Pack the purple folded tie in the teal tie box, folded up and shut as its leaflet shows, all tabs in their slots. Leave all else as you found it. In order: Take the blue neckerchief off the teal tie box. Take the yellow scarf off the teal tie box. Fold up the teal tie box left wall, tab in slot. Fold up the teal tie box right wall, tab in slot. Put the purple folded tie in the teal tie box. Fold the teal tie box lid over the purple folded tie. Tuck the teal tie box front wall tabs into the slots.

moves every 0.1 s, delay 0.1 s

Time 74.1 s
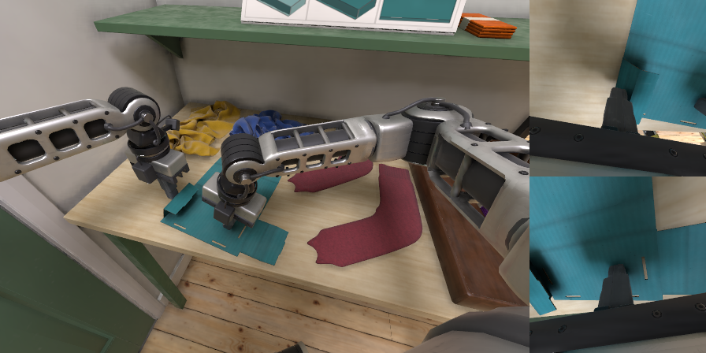C545 R479607319478597510588525459000e562548322 L445600335500600500591500458000e404538276 E482545

L485494507
L484495508
L484495508
L487493506
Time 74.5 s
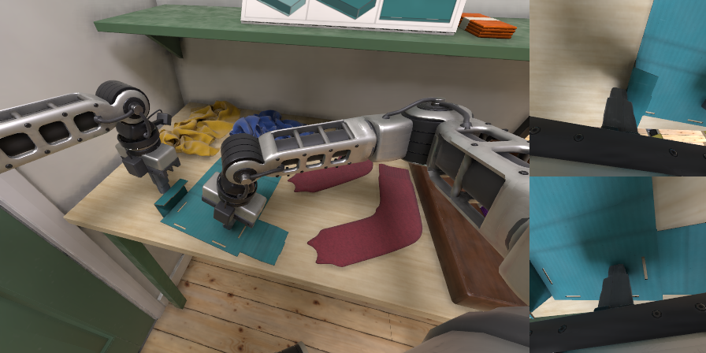C545 R479607319478597510588525459000e562548322 L439597338500600500591500458000e403537276 E482545

L493492503
L498493501
L500496501
hold
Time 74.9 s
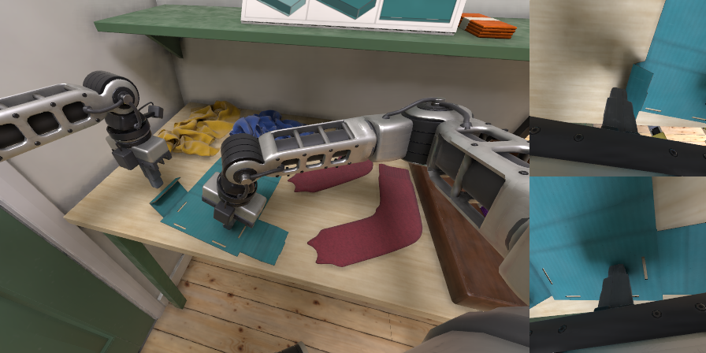C545 R479607319478597510588525459000e562548322 L436594339500600500591500458000e402535276 E482545

hold
L501501500
L501502500
L502506499
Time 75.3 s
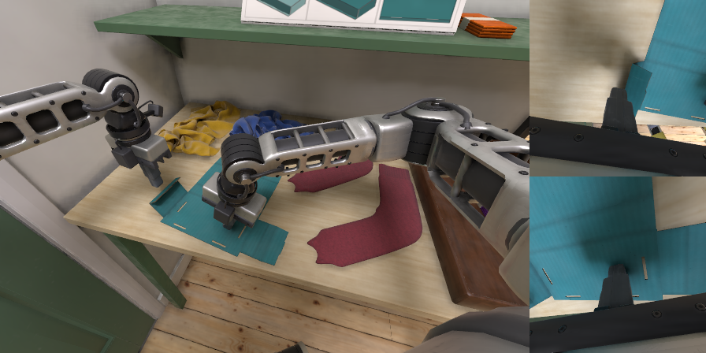C545 R479607319478597510588525459000e562548322 L437594339500600500591500458000e402535276 E482545

L504510498
L505509498
L505506499
L507503497
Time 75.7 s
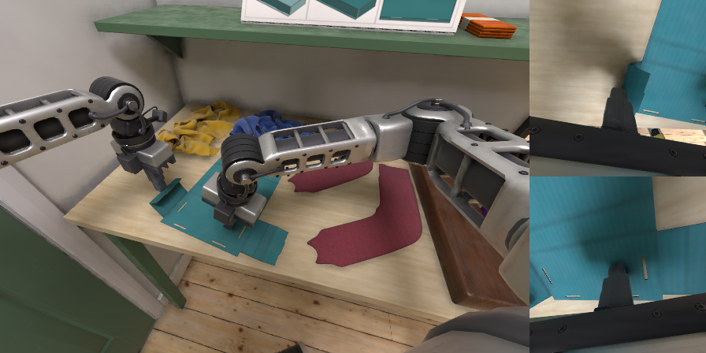C545 R479607319478597510588525459000e562548322 L438597338500600500591500458000e402537276 E482545

L511501496
L513502495
L514504494
L514507494
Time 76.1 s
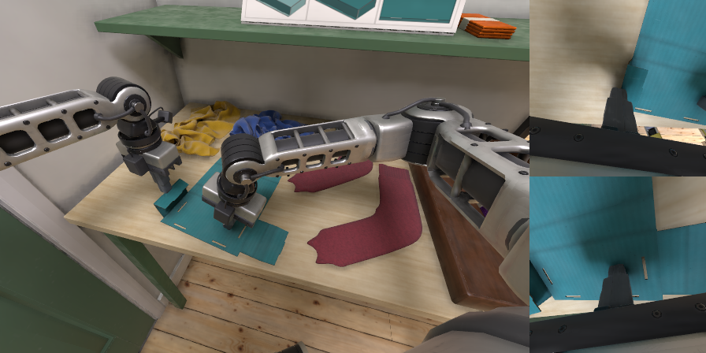C545 R479607320478597511588525459000e562548322 L442596336500600500591500458000e403537276 E482545

L512510495
L509512497
L505513499
L501510500
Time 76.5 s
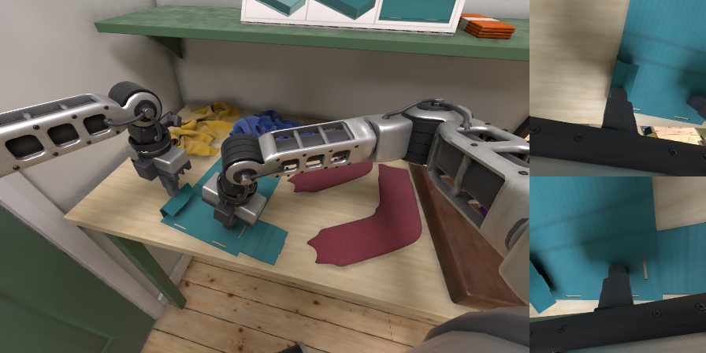C545 R478607320478597511588525459000e562548322 L447598334500600500591500458000e404537277 E481545

L498505501
hold
hold
hold
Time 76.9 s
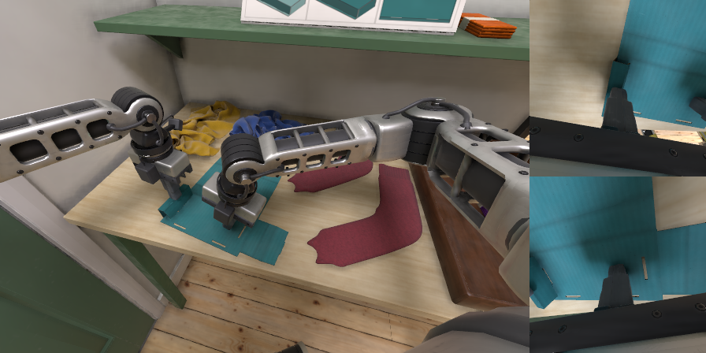C545 R479607319478597510588525459000e562548322 L447599334500600500591500458000e404538277 E482545

hold
L500502500
hold
L500503500
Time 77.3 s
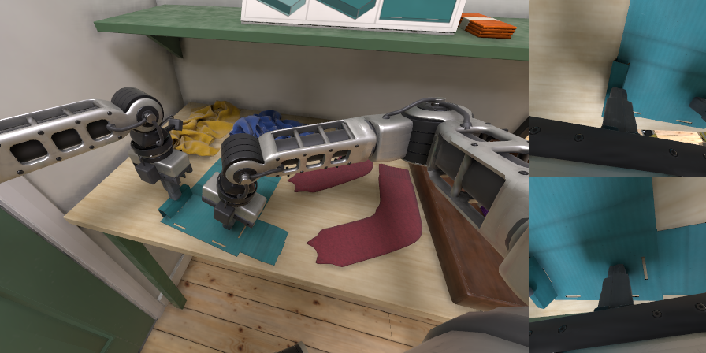C545 R479607319478597510588525459000e562548322 L447600334500600500591500458000e404538277 E482545

L500504501
L500505501
L500506500
hold
L500505500
L500502500
L500498500
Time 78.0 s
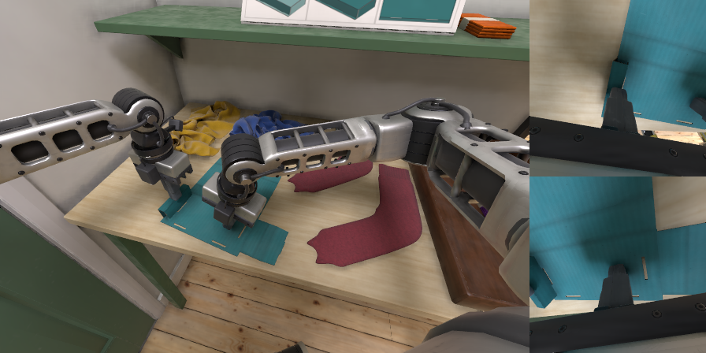C545 R479607320478597510588525459000e562548322 L447600334500600500591500458000e404538277 E481545

hold
L500498501
hold
hold
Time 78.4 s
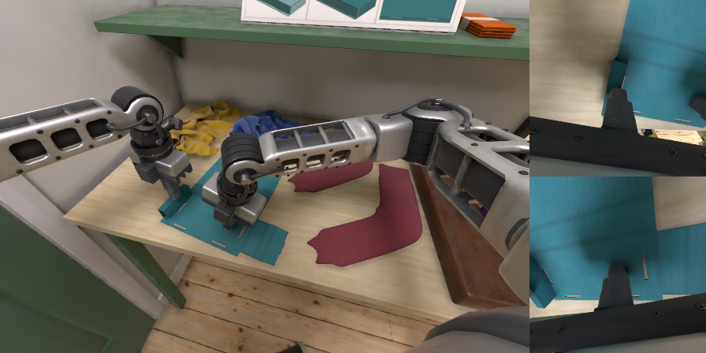C545 R479607319478597510588525459000e562548322 L447599334500600500591500458000e404538277 E482545

R509493496499500498500 L509496497497500494500
R520482491498500496500 L518493493494500487500
R537483484497499493500 L521500490493500485500
R552493478496499490500 L519511491494500486500
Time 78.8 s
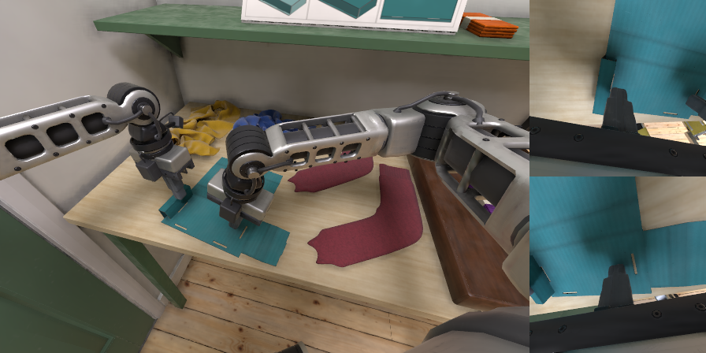C545 R487602315483598508589518459000e568545321 L453598331515599493590484459000e404540276 E481545

R557500476495500489500 L512519495496500491500
R553501477495500489500 L505520498
R539507482496500492500 L501513499
R524512489497500495500 L500505500
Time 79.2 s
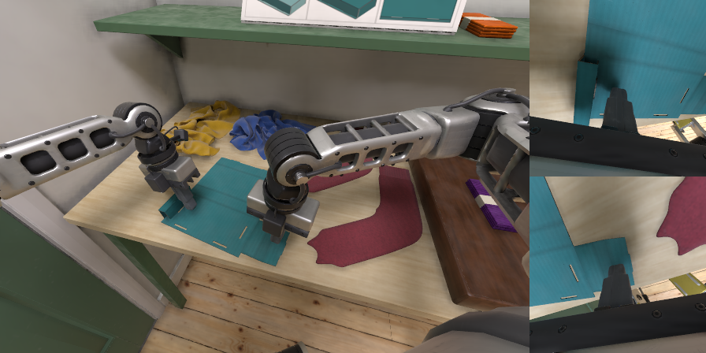C545 R507602307496600502591504458000e579543318 L456605330523597489588475459000e404545276 E482545

R512510494
hold
R500500500500500499500
R500500501
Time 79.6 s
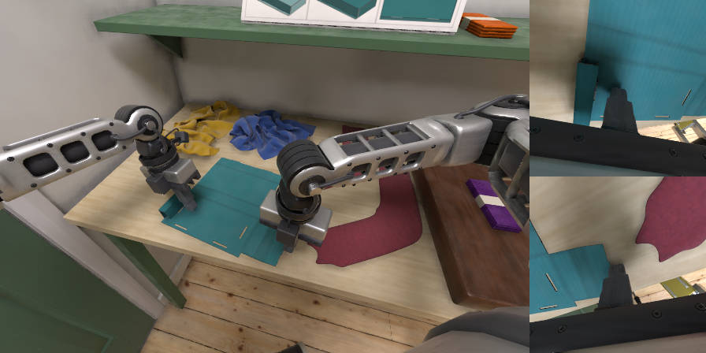C545 R512605305500600500591500458000e583544316 L456605330523597489588475459000e405545276 E482545

hold
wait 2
L500499500
hold
hold
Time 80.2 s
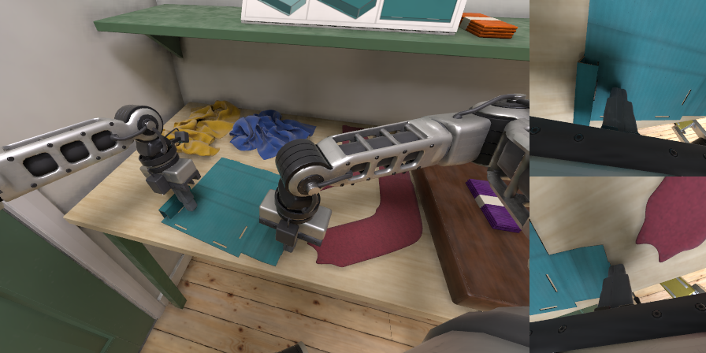C545 R512605305500600500591500458000e583544316 L457605330522597489588475459000e405545276 E482545

hold
R501503499 L501504499
R503506498 L502507498
R502507499 L502510498
R499506500 L501510499
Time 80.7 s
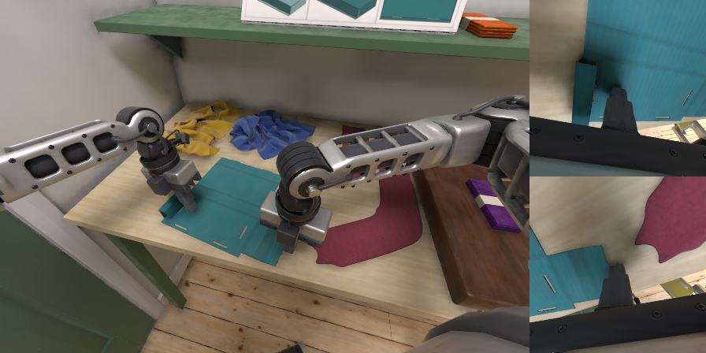C545 R512607304500600500591500458000e583545316 L457607329522597489588475459000e405546275 E482545

R496504501 L500508500
R495502502
R496500502
R497500502
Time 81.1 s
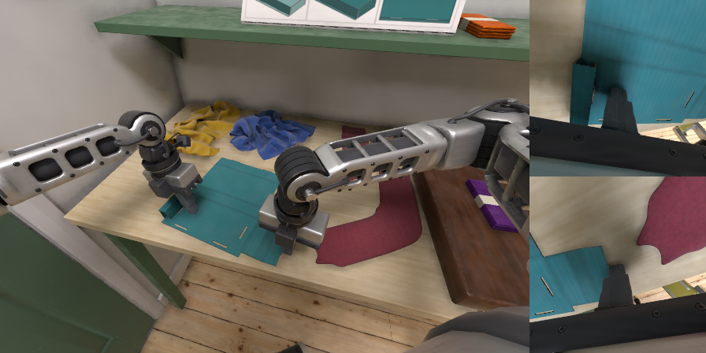C545 R511608305501600500591499458000e582546316 L457607330522597490588475459000e405547276 E482545

R497498502
R497497502
R496494503
R496491503e498491503
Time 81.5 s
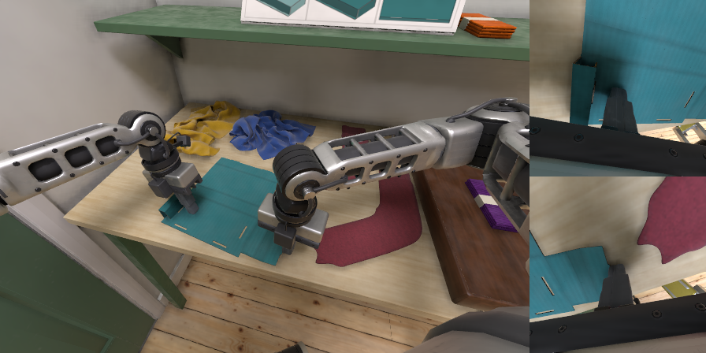C545 R511608305501600500591499458000e582545316 L457607330522597490588475459000e405547276 E482545

R494490503e496493503
R492489504e495495503
R489490506
R487491507
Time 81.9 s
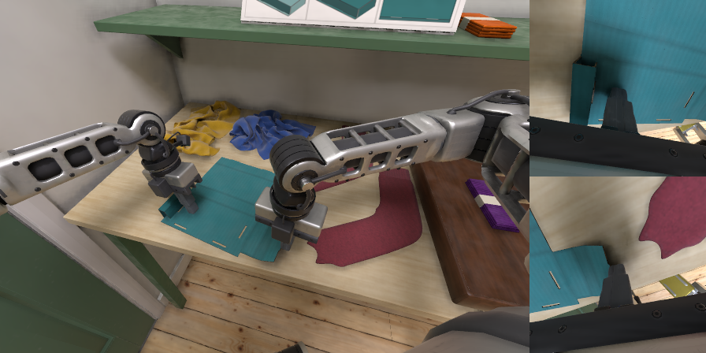C545 R509603305501600499591499458000e579543318 L457607330522597490588476459000e405547276 E482545

R485494508
R486499508
R488507507
R490514505
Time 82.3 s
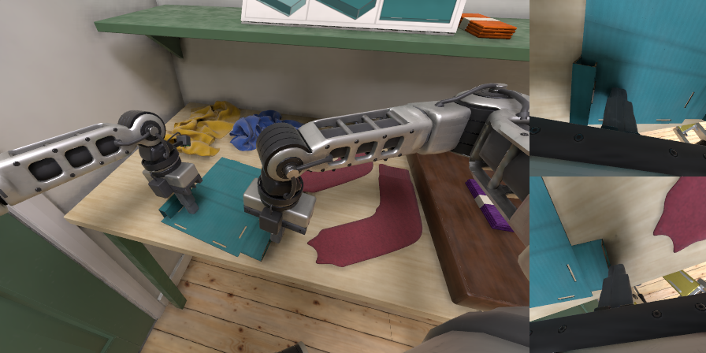C545 R505601308500600500591500458000e576542320 L457607330522597490588476459000e405547276 E482545

R492516504
R493513503
R496508502
R499504501
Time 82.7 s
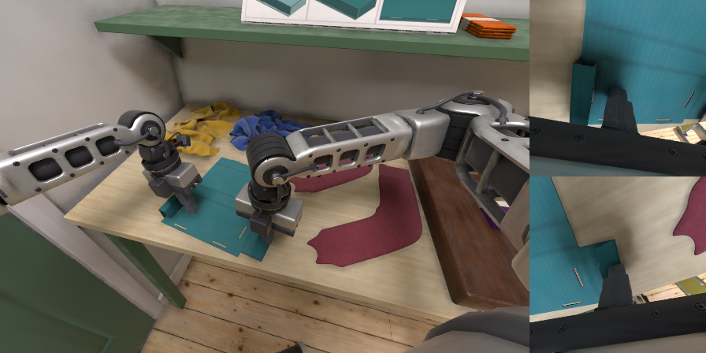C545 R501607310500600500591500458000e572545320 L457607330522597490588476459000e405547276 E482545

R504499498
R509497496
R513499495
R513502495
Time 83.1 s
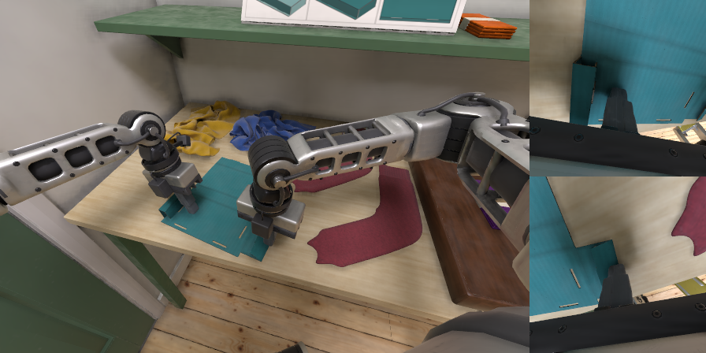C545 R502606309500600500591500458000e574545320 L457607330522597490588475459000e405547276 E482545

R509505496
R504505499
R501504500
hold
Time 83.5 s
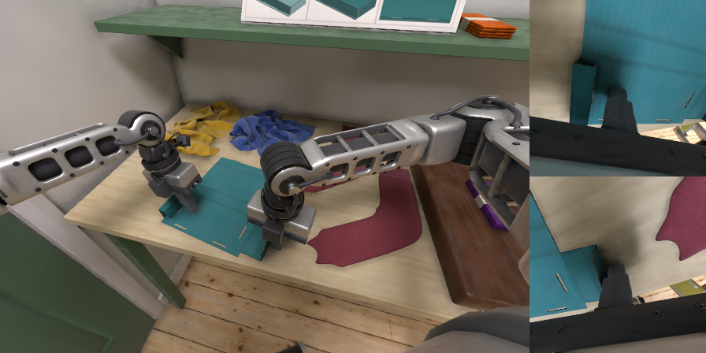C545 R506608307500600500591500458000e577546318 L457607330522597490588476459000e405547276 E481545

hold
hold
hold
R495501502
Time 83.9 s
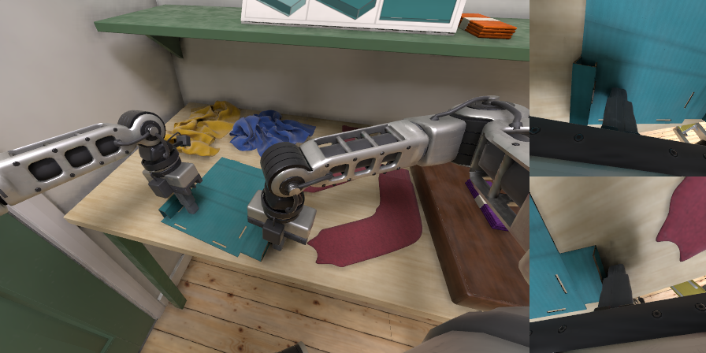C545 R506608307500600500591500458000e577546318 L457607330522597490588476459000e405547276 E482545

R491501504
R492501504
R496500503
R496497502
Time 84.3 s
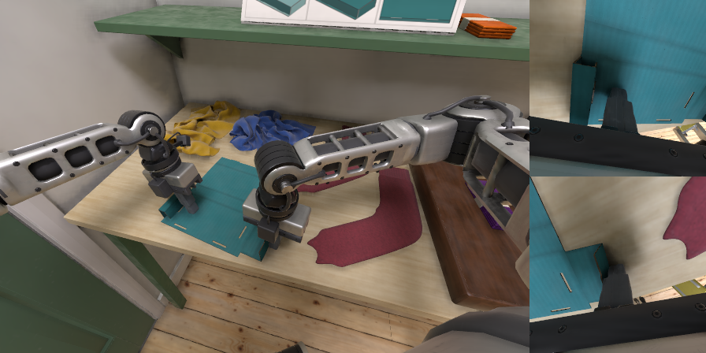C545 R504608308501600500591499458000e575546319 L457607330522597490588476459000e405547276 E482545

R496493502
R496489503
R494487504
R492486505
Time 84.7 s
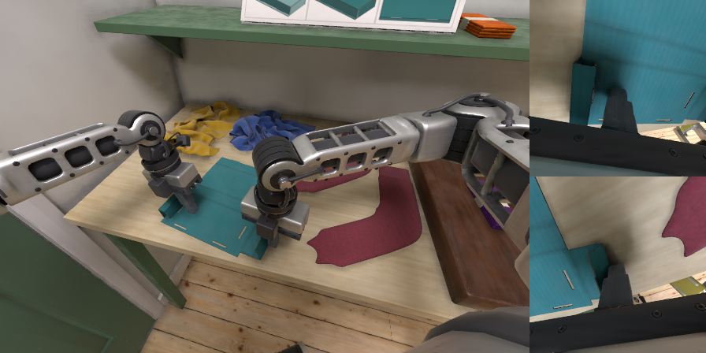C545 R504606308501600500591499458000e574545319 L457607330522597490588476459000e405547276 E481545

R489486506
R487488507
R486490507
R485492508e488492505
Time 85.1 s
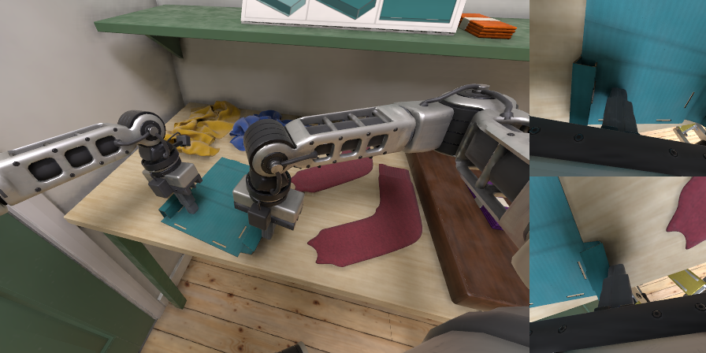C545 R500600310500600500591500458000e571543321 L457607330522597490588476459000e405547276 E482545

R484494508e485494504
R484496508
R485499508
R488502507
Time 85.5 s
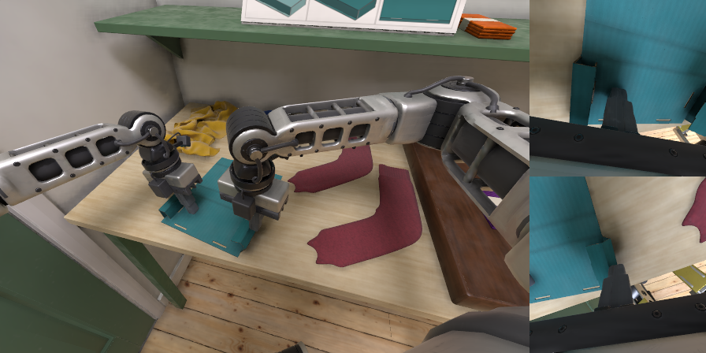C545 R494598313500600500591500458000e565541323 L457608330522597490588476459000e405547276 E482545

R490504505
R494505503
R498506501
R500505500
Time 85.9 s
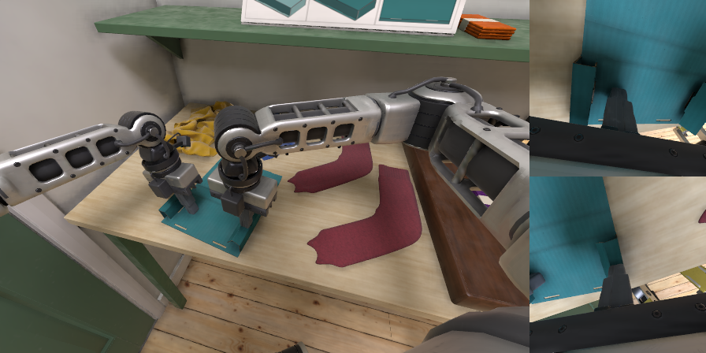C545 R489599315500600500591500458000e561542323 L457608330522597490588476459000e405547276 E482545

hold
hold
R501502500
hold
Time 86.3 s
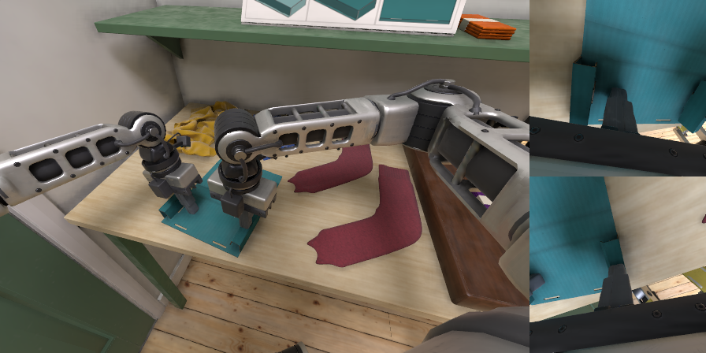C545 R489600315500600500591501458000e561542323 L457608330522597490588476459000e405547276 E482545

hold
hold
hold
hold
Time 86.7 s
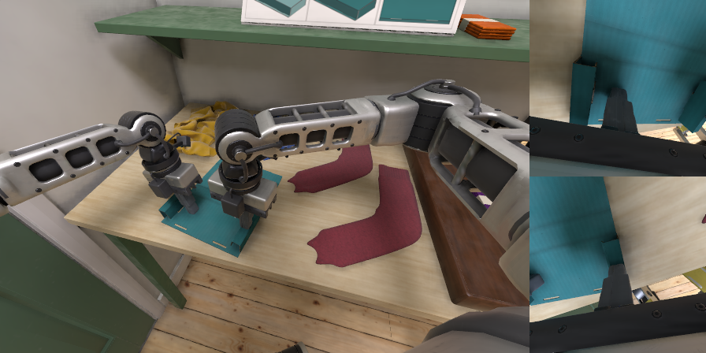C545 R490600315500600500591500458000e561542323 L457608330522597490588476459000e405547276 E482545

R500502500
R500503500
R501503500
R502502499
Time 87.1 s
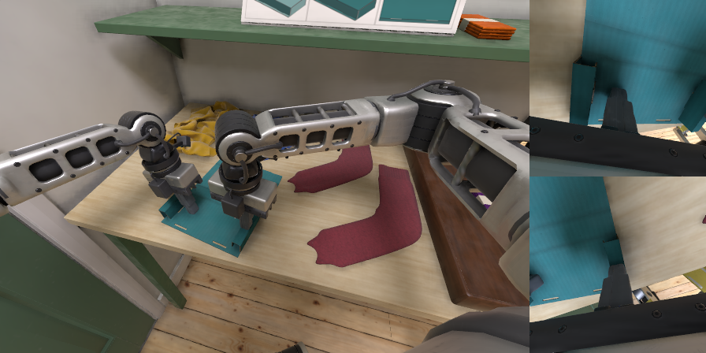C545 R490600315500600500591500458000e561542323 L457608330522597490588476459000e405547276 E482545

R502499499
R501498500
hold
hold
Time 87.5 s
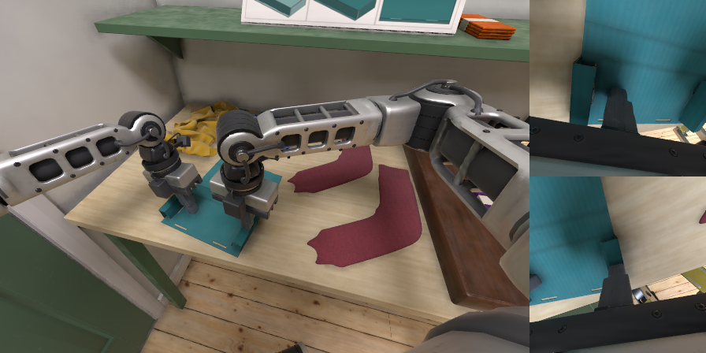C545 R490600314500600500591500458000e562542323 L457608330522597490588476459000e405547276 E482545

R499503501
R499504501
R499505501
R500505501
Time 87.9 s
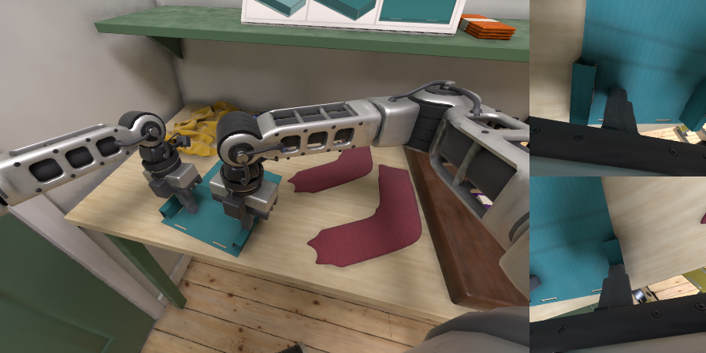C545 R490600314500600500591500458000e562543323 L457608330522597490588476459000e405547276 E482545

hold
R500504501
R500500501
R500497501
R500496501
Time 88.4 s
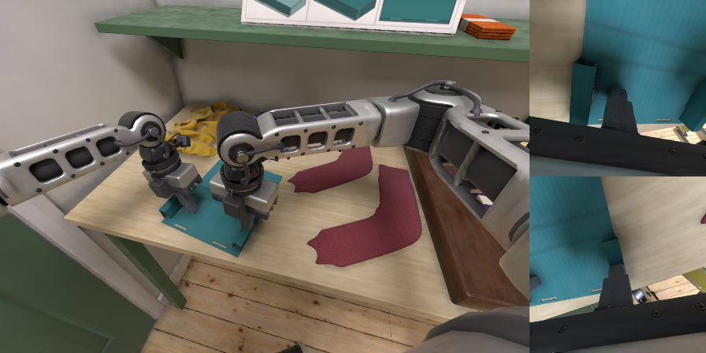C545 R490600314500600500591500458000e562543323 L457608330522597490588476459000e405547276 E482545

hold
hold
hold
hold
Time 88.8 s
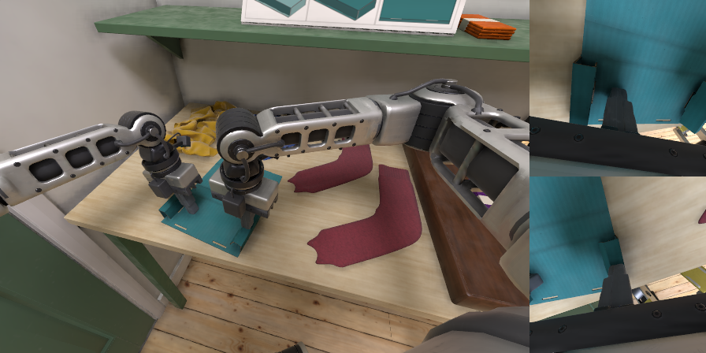C545 R490599314500600500591500458000e562542323 L457608330522597490588476459000e405547276 E482545

hold
R499501501
hold
R499501501
hold
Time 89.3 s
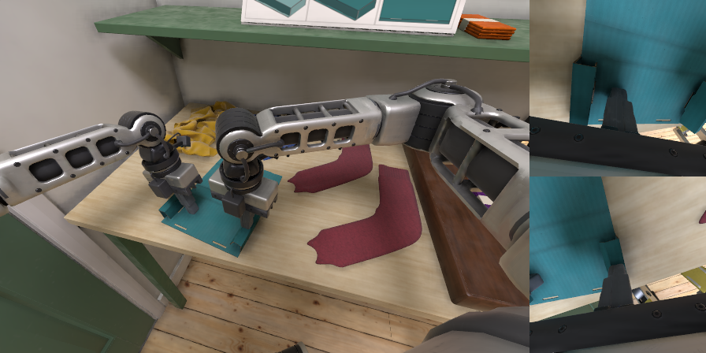C545 R490599315500600500591500458000e562542323 L457608330522597490588476459000e405547276 E482545

hold
R500503501
R500505501
R501504500
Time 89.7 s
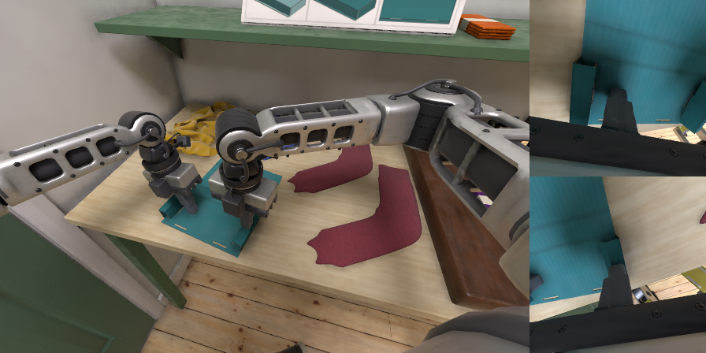C545 R490600315500600500591500458000e562542323 L457608330522597490588476459000e405547276 E481545

R502502500
R501500500
R500499501
R500499501
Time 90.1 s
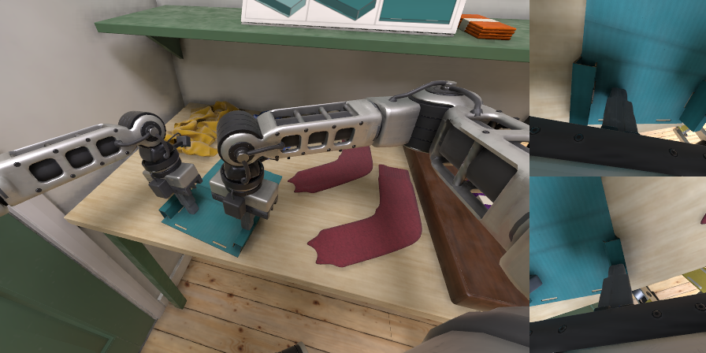C545 R490600315500600500591500458000e562543323 L457608330522597490588476459000e405547276 E482545

hold
R500502501
R500504501
R500506501
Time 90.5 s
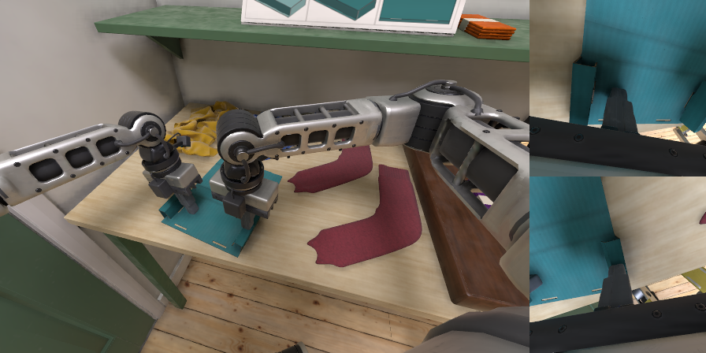C545 R490600315500600500591500458000e562542323 L457608330522597490588476459000e405547276 E482545

R500505501
hold
hold
R500500501
R500496500
